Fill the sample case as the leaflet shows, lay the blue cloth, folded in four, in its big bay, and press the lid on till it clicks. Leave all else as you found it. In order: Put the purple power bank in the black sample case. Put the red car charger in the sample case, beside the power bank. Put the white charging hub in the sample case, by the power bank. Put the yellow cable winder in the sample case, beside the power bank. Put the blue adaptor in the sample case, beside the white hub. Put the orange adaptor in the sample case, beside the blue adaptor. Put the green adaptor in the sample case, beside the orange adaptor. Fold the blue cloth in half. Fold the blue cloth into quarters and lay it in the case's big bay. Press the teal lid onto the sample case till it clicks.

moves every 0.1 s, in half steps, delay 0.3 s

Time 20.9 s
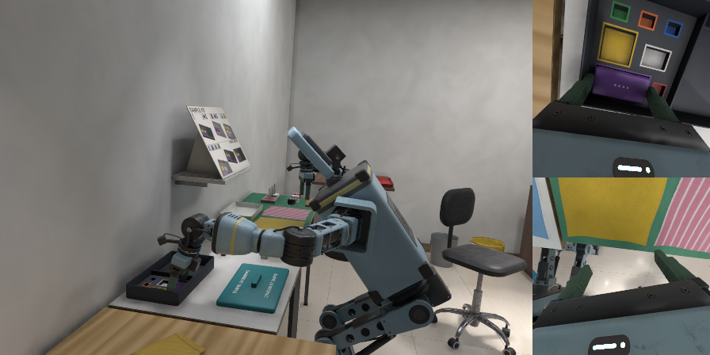C510 R557609772500600500486500599110e614590810 L437643555471596506521500598095e528595537

L505444510502500502500
L512442529
L519456551500500502460e502486498
L523474567500498502460e502486498
L528488579500498502460
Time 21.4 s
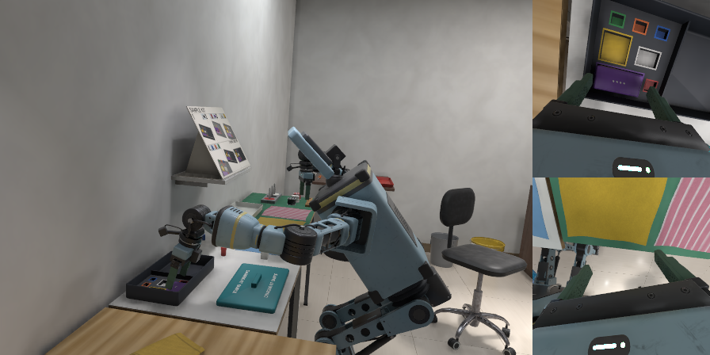C510 R557609772500600500486500599110e614590810 L438633558471595507521499598096e528593537

L533498590500498502471
L533504596500498502500
L533506598500498502500
L533504596500498504500
L533504596502498504500e475490519
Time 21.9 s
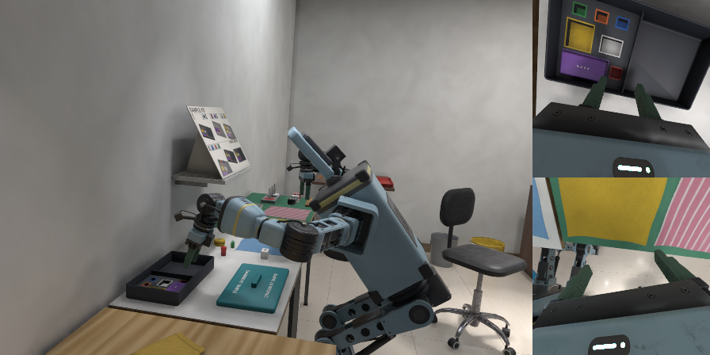C510 R557609772500600500486500599110e613590810 L446630580468595506520500598050e528592537

L531504597502498502500
L531504599500498502500
L531506599500498502500
L527504599500496504500
L525504599e453490553
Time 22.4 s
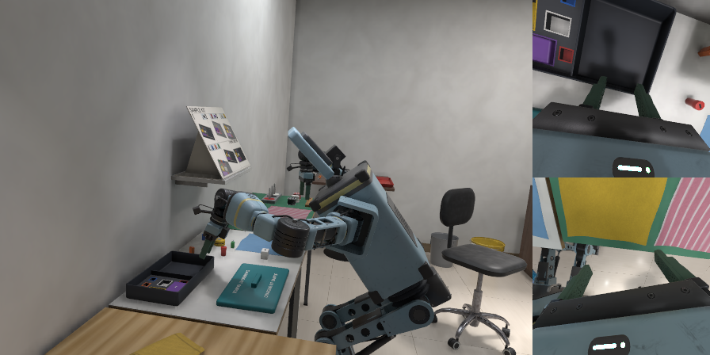C510 R557609772500600500486500599110e613590810 L455631607466594506518500598050e520590543

L523506601502498504500e453488558
L521504601502498504500e453488564
L519504599e454488572
L517504587500498502500
L514504569
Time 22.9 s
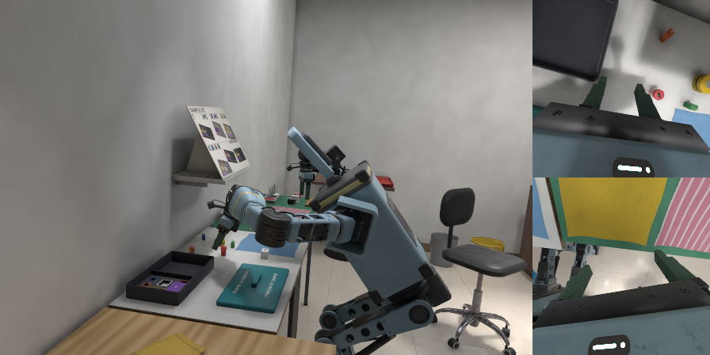C510 R557609772500600500486500599110e613590810 L462632634463593506515500599050e507588558

L508502544
L503500518500500502500
hold
hold
hold
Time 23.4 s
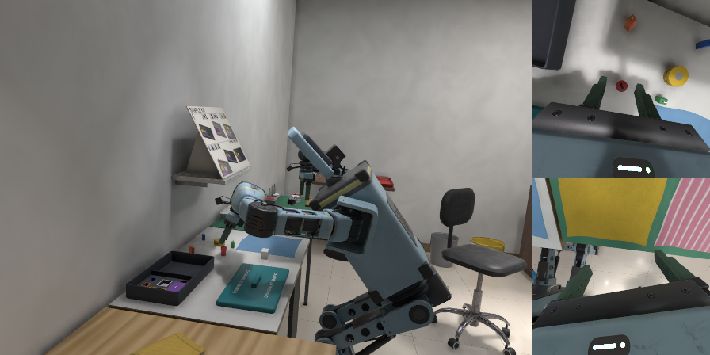C510 R557609773500600500486500599110e613590810 L465633650461592505514500599050e500587571

L500514502502492500500
L502528504502486500500
L502538504500490500500
L500538502
L500524500
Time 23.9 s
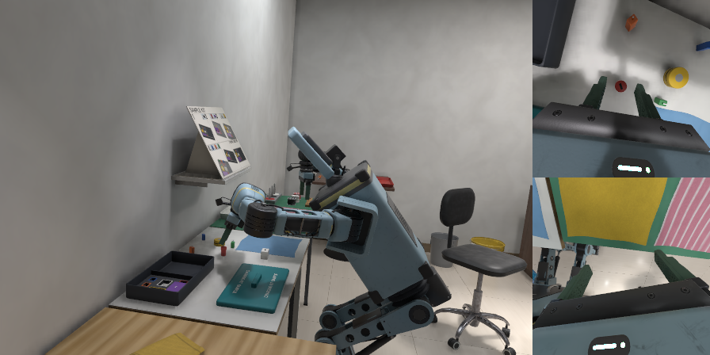C510 R557609772500600500486500599110e614590810 L465636650461592504509499600050e500588572

L500508500
hold
L500500500500500500460
L500500500500500500460
L500500500500500500460
L500500500500500500464
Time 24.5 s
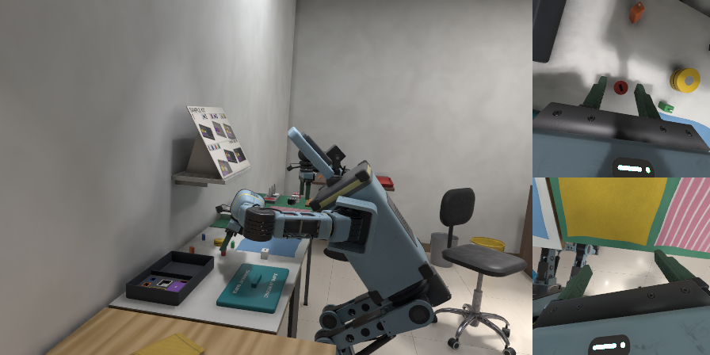C510 R557609772500600500486500599110e614590810 L465641650461592503507499600050e499591573

hold
hold
L500496498
L500474498e502482500
L500452492500498500500e506470494
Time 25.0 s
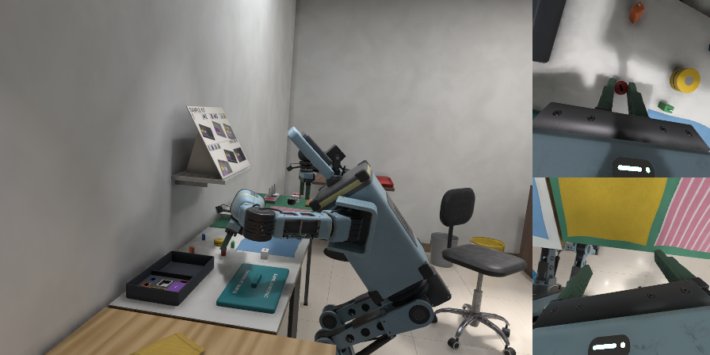C510 R557609772500600500486500599110e614590810 L465641650461592503507499600022e499591573

L498442464500490500500
L497446432500480500500
L493460410500472500500
L491478398500468498500
L487486395500466498500e537496440
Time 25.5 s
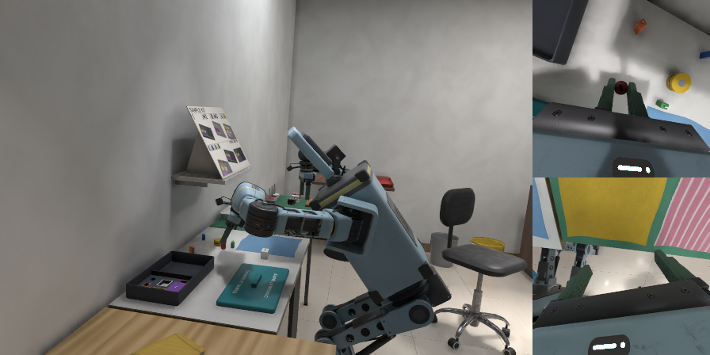C510 R557609773500600500486500599110e614590810 L465630643461592500499499600022e503585567

L483488395500466500500
L475488399500466500500
L465492402500466500500
L459494404500466500500
L457498404498466500500e519504477
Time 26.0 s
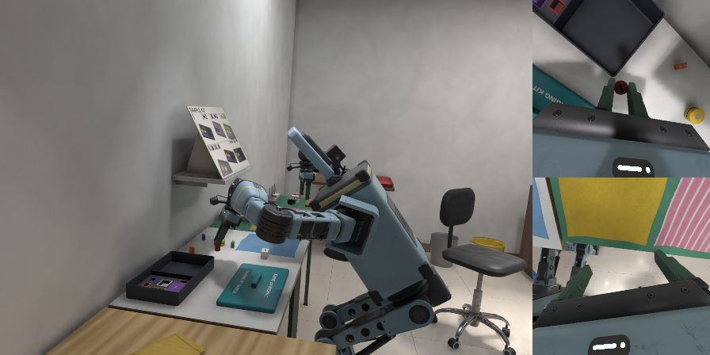C510 R557609772500600500486500599110e614590810 L460625615463592489469499595022e513586552

L455500404498466500500e515502483
L453502406500466502500e511504487
L453504408500466502500e508504492
L455504410500468500500e504502496
L464504428500474500500
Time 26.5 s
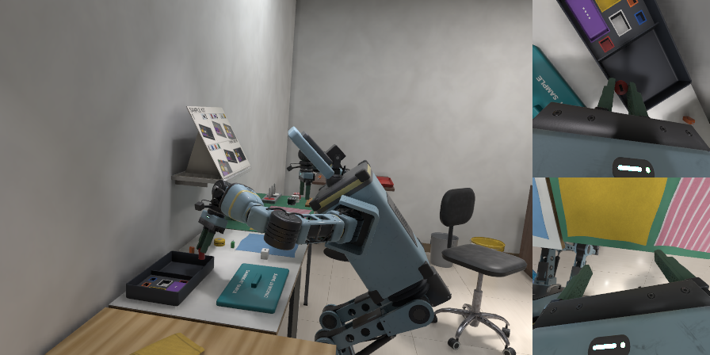C510 R557609772500600500486500599110e614590810 L448625589469592477440500580022e518587546

L475504449498482500500
L487502473498490502500
hold
hold
hold
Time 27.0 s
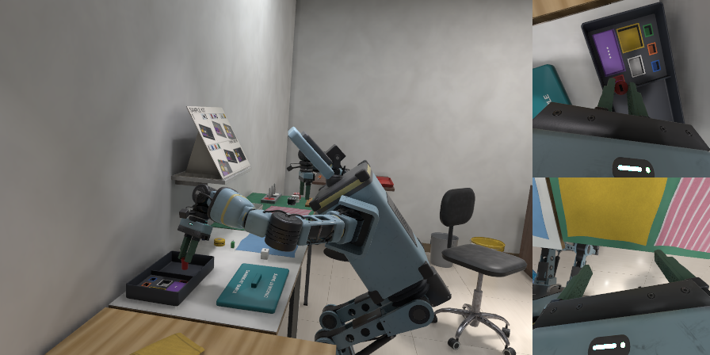C510 R557609772500600500486500599110e614590810 L440626572474592471425500566022e518588546

hold
hold
hold
L498500502
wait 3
L498520500508500494500
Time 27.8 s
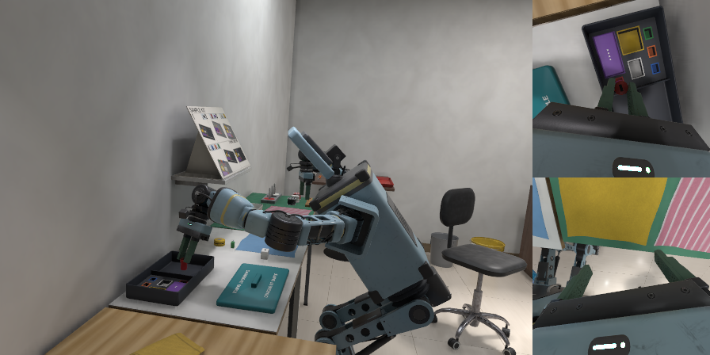C510 R557609772500600500486500599110e614590810 L440626572474592471425499566022e518588546

L496542502515500487500
L496550500517502485500
L498544500515502487500
L498532500510500491500
L498520500
L498510496498500502500
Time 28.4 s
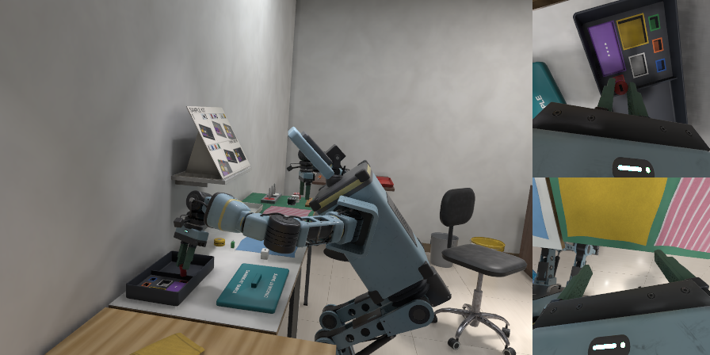C510 R557609772500600500486500599110e614590810 L439634572482596480425500566022e517591547

L496504494494500504500
L498506496488500509500
L502506504485500515500e508498492
L504506506487500515500
L504506504490500509500
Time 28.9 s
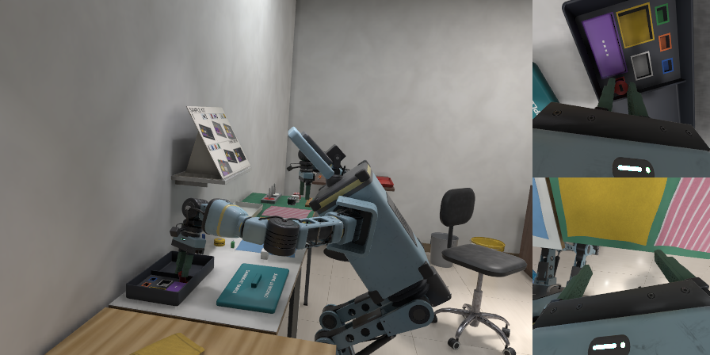C510 R557609772500600500486500599110e614590810 L439638571482596480425500566022e517592547

L502508502494500504500
L500508502
hold
hold
L500502500500500500510
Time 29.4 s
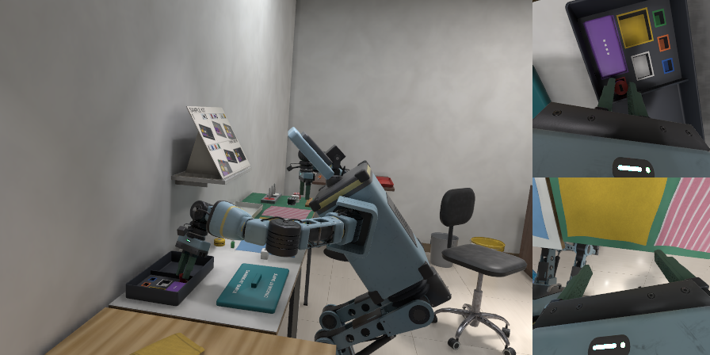C510 R557609772500600500486500599110e613590810 L439640572474592471425499566022e518592545

L500502500500500500506
hold
hold
hold
hold
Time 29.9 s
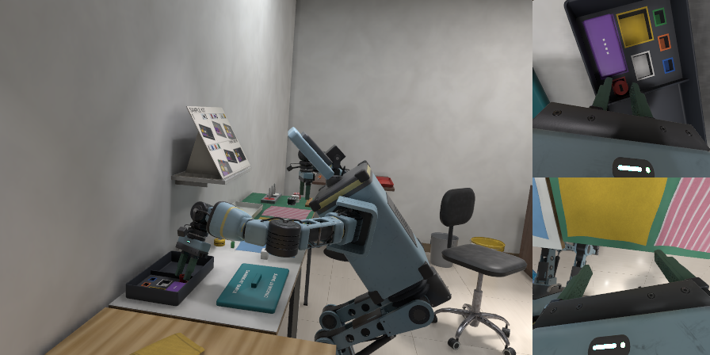C510 R557609772500600500486500599110e613590810 L439641572474592471425500566028e518593545

L502496500
L502472502
L509450510500502498538
L530448537502514496500
L553460563502524494500e508480494
L566476577502530494500
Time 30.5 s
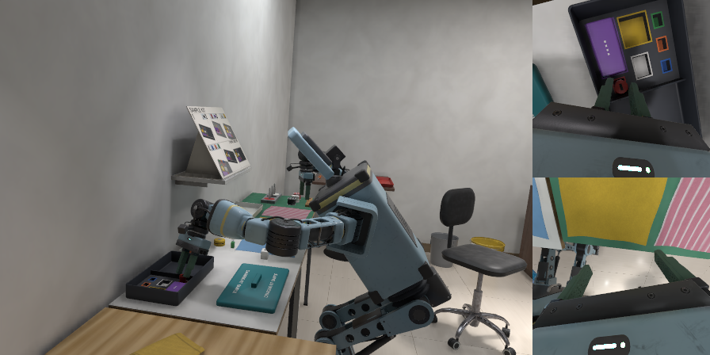C510 R557609772500600500486500599110e613590810 L440635573474592471426500567036e518591546

L568490583502532492500
L568500583503530490500
L569504587503532490500
L569506587504532492500e489492511
L571506586502532492500
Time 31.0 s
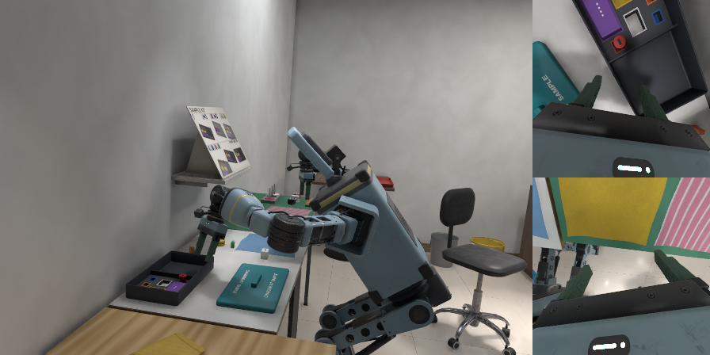C510 R557609772500600500486500599110e614590810 L457629593473594480446502584066e519589545

L569506587502530492500
L569506587504532492500
L568506585504532492500
L570506584503532490500e470488538
L572508584503532490500e468484546
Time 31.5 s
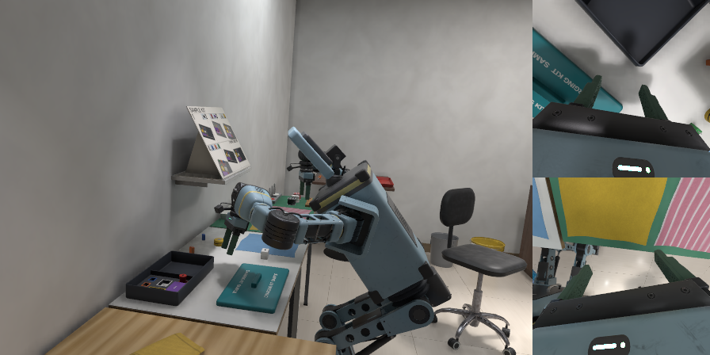C510 R557609772500600500486500599110e614590810 L475630617476596490473503596066e514587550

L572506582504530492500
L572508580502530492500
L570508576502530492500
L559508563504526494500
L544506546502518496500
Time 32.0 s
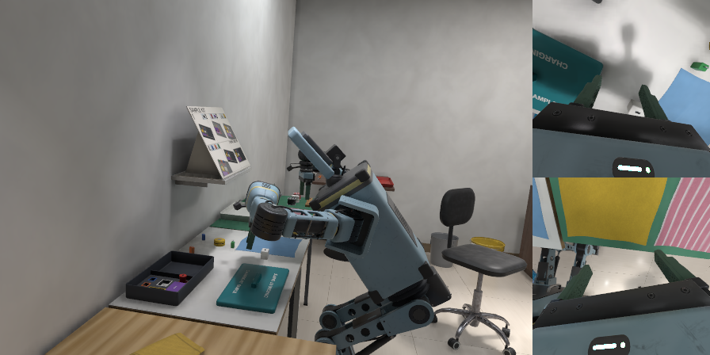C510 R557609772500600500486500599110e614590810 L495632639481598499502502600066e505584563

L525504525502510496500
hold
hold
hold
L506520502e500500500
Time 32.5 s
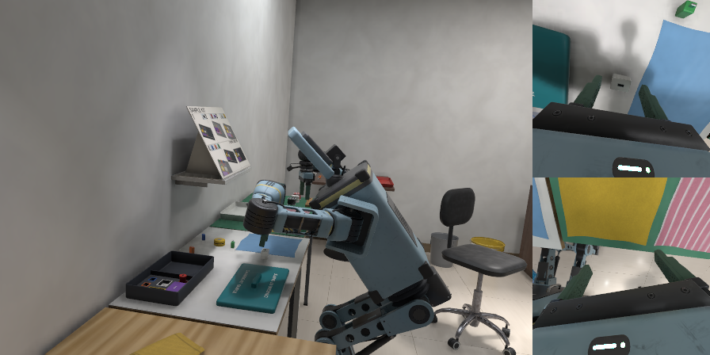C510 R557609773500600500486500599110e614590810 L505633650486599503517500599066e500584572

L514542501e496514504
L512550499500502500500e496524502
L504546500
L500524500
hold
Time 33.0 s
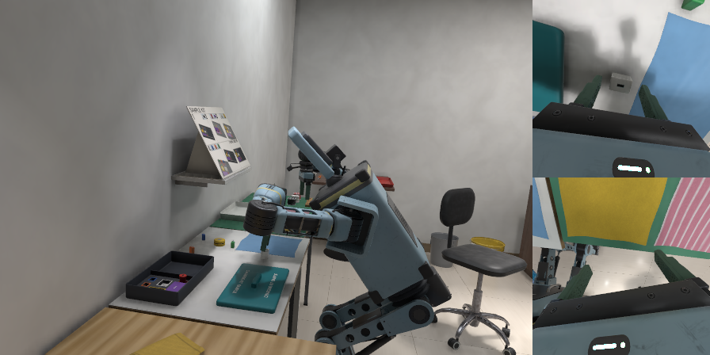C510 R557609773500600500486500599110e613590810 L507641649486599503517500599066e500587573

L500500500
L500500500500500500460
L500500500500500500460
L500500500500500500460
L500500500500500500460
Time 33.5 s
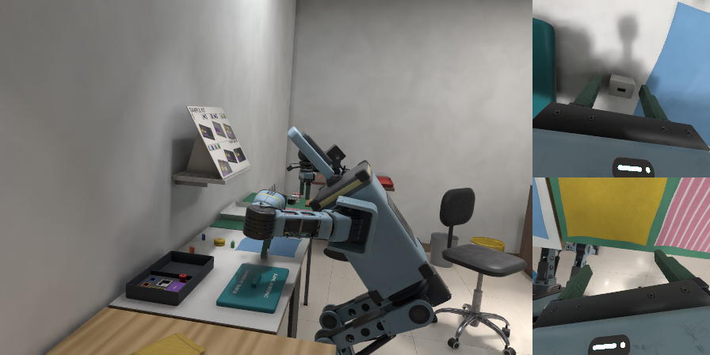C510 R557609772500600500486500599110e614590810 L507644650486599503517499598061e500589572

L500500500500500500490
L500500500500500500490
L500496500500500500490
L498472498
L492446492
L470440471
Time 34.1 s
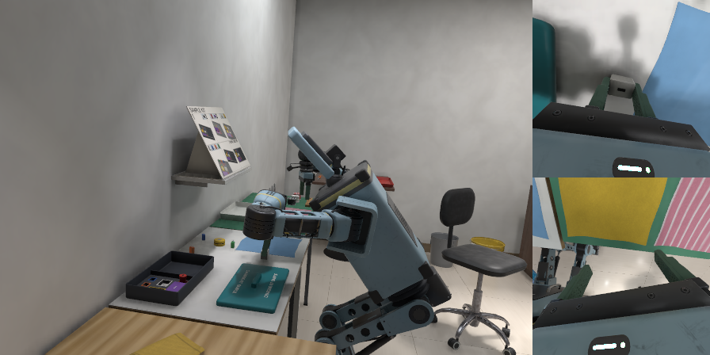C510 R557609772500600500486500599110e614590810 L508644649486599503517500598039e500589572

L447446447
L432464429
L424478424500502500500e543504432
L422488424e541506440
L422488424498502500500e536508452
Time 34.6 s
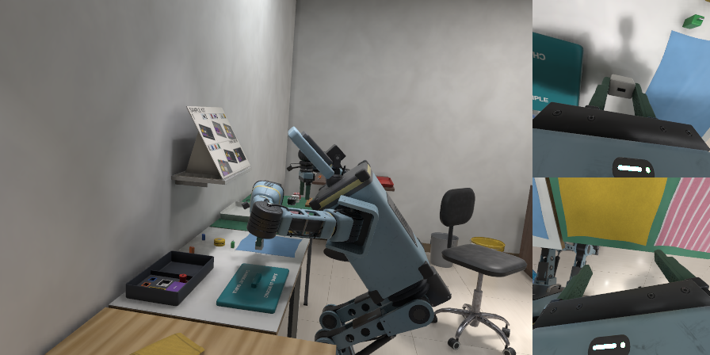C510 R557609772500600500486500599110e614590810 L495630637486599503518499598039e506585561

L420490422e532512458
L418492424500502500500e526508469
L420496424
L420496424
L420496424
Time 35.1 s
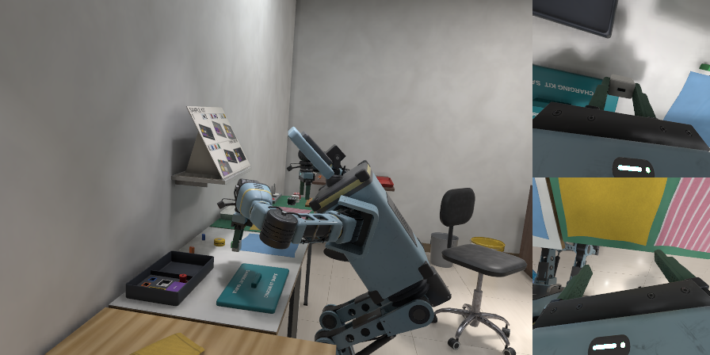C510 R557609772500600500486500599110e614590810 L475628618486599503519499598039e515588548

L420496426500502502500
L420498424
L420500424500502500500e496496504
L420502426
L418502426498502502500
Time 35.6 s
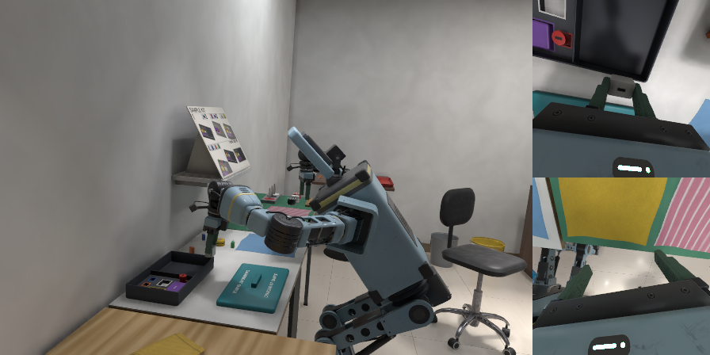C510 R557609772500600500486500599110e614590810 L451627595486599504520499598039e518590546

L420504426
L422504426500502502500
L435504441
L452502458
L473500479
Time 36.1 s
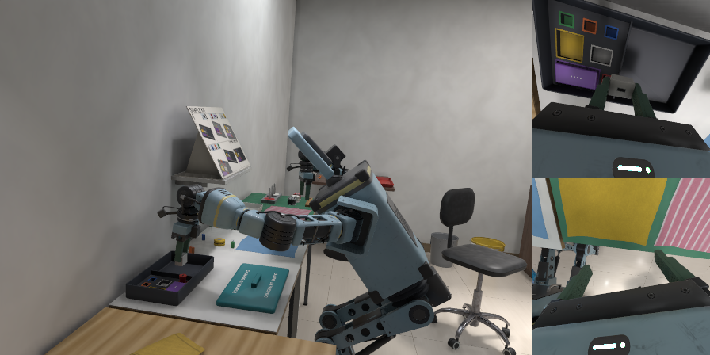C510 R557609772500600500486500599110e614590810 L432628576486599504522499598039e512589552

hold
hold
hold
L500520500
L500540498
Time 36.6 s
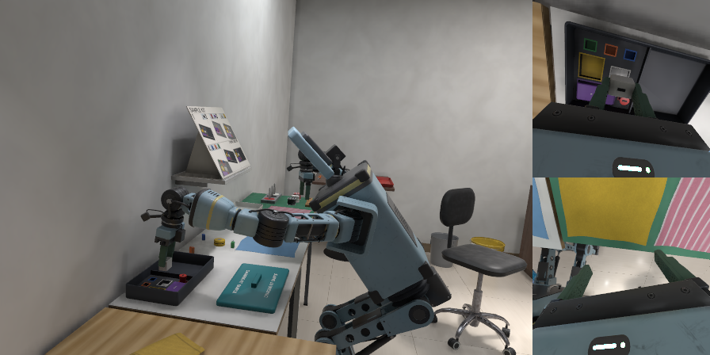C510 R557609772500600500486500599110e614590810 L426629570485599503522500597039e509589557

L500550496e504514492
L498544498
L500534500
L500526502
L500520502
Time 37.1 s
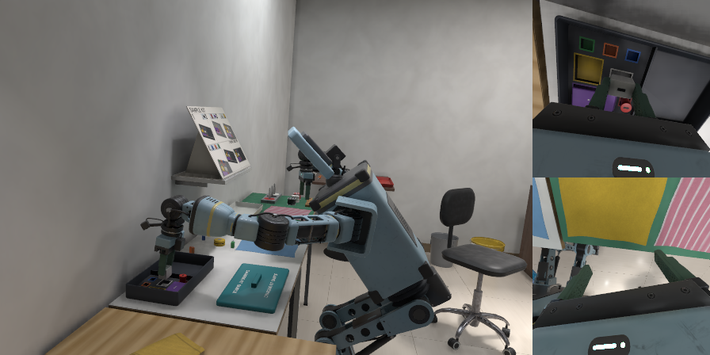C510 R557609772500600500486500599110e614590810 L426639570485599503522500598039e509592555

L500518500
L500512500
hold
hold
hold
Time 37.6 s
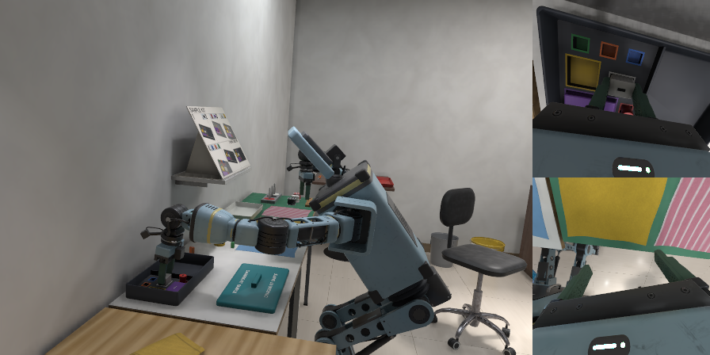C510 R557609772500600500486500599110e614590810 L426643570485599504522500597039e509594555

L500500500500500500510
L500500500500500500508
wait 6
L500484500
L502458500
L515440517
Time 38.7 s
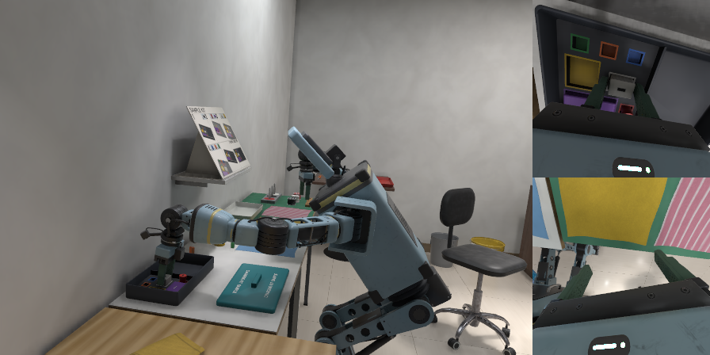C510 R557609772500600500486500599110e614590810 L426643570485599504522500597047e509594555

L536442546500500504500
L552460569500500508527e528486465
L560484581502498508500e528494466
L561500589502498508500e523502475
L561504591502500508500e513504485
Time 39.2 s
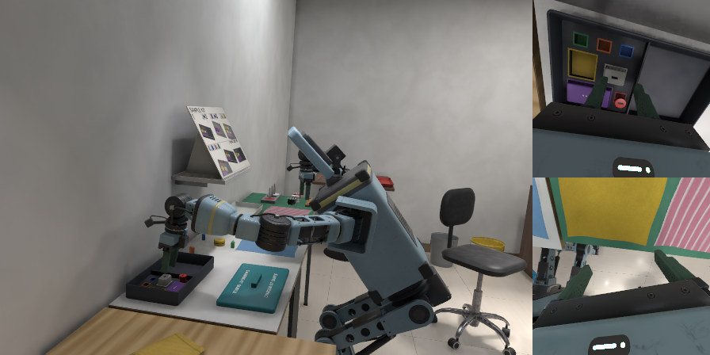C510 R557609772500600500486500599110e614590810 L431631577483598504522500597047e513590551

L563504591502500508500e508502492
L563504593502500508500e502500498
L561506593502500508500e494498506
L557504593502500508500
L553506597502500508500
